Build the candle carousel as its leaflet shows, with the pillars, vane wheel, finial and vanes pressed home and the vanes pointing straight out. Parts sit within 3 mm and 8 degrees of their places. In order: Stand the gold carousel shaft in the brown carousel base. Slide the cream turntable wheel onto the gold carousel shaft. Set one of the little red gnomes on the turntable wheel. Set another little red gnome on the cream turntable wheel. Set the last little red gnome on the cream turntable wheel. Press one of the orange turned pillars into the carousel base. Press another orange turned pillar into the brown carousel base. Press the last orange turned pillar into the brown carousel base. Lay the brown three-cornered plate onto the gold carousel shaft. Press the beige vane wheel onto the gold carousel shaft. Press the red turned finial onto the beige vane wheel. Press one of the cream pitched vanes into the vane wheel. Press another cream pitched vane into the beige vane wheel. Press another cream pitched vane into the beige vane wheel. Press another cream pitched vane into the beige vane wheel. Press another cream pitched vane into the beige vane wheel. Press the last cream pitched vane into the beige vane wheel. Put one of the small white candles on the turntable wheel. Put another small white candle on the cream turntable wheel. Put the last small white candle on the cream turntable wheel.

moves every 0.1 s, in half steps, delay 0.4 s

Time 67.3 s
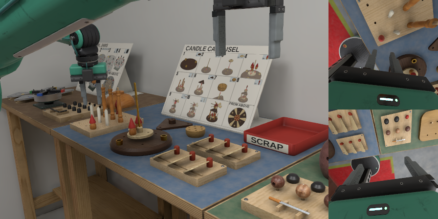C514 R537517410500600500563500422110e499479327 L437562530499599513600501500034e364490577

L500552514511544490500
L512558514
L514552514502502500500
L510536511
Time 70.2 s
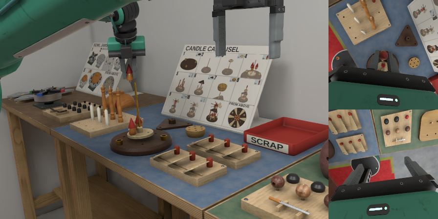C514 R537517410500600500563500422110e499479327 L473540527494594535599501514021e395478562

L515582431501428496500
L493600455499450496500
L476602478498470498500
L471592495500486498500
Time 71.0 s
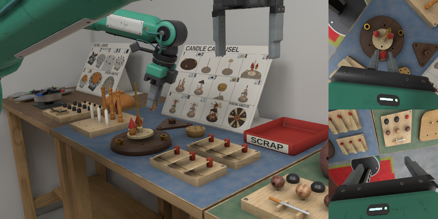C514 R537517411500600500563500422110e499479327 L487562500468594513536499593021e424487536

hold
hold
hold
L496500501500502500500
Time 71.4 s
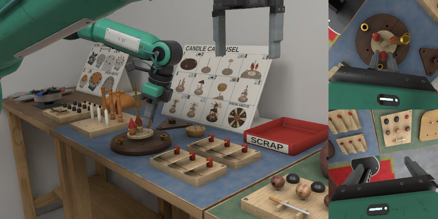C514 R537517410500600500563500422110e499479327 L483573501468594513535499594021e424494539

L496504501498502500500
L496508501
L496508501
L498508498
L498510498500502500500
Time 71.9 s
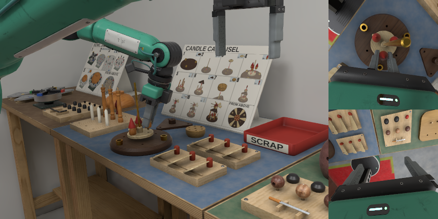C514 R537517410500600500563500422110e499479327 L483573501468594513536499593021e423494540

L498510500
L496508501500500500500
hold
hold
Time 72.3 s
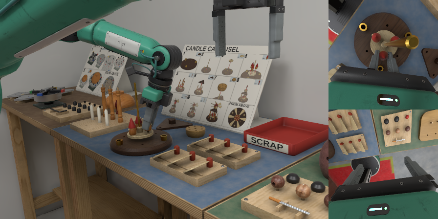C514 R537517410500600500563500422110e499479327 L483576501468594513536500593021e424496540

hold
L498498500500500500513
hold
hold
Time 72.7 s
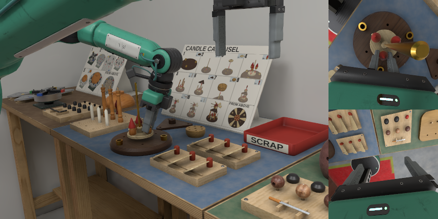C514 R537517410500600500563500422110e499479327 L483577501468594513536500593021e424497539

hold
hold
hold
hold
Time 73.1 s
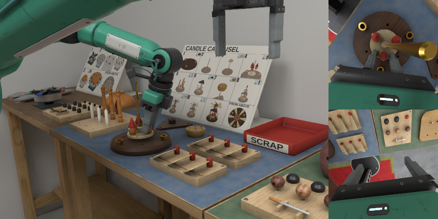C514 R537517410500600500563500422110e499479327 L483577501468594513536500593034e424497539

hold
hold
hold
L506474497
